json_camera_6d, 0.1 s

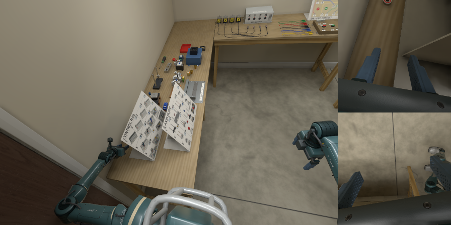R 597 191 766, 20 62 76, -6 78 -62, 110. L -312 234 1175, 27 -13 95, 96 7 -26, 46. Base. Camera 1912, -16 -63 -76
{"right": {"position": [0.597, 0.191, 0.766], "rotation": [0.979, -0.077, -0.189, -0.059, 0.782, -0.621], "gripper": 0.110}, "left": {"position": [-0.312, 0.234, 1.175], "rotation": [0.029, -0.989, -0.145, 0.962, 0.067, -0.264], "gripper": 0.046}, "base": [0.000, 0.000, 0.000]}

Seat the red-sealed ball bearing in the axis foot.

{"right": {"position": [0.597, 0.191, 0.766], "rotation": [0.979, -0.077, -0.189, -0.059, 0.782, -0.621], "gripper": 0.110}, "left": {"position": [-0.311, 0.225, 1.182], "rotation": [0.020, -0.988, -0.151, 0.964, 0.060, -0.259], "gripper": 0.046}, "base": [0.000, 0.000, 0.000]}
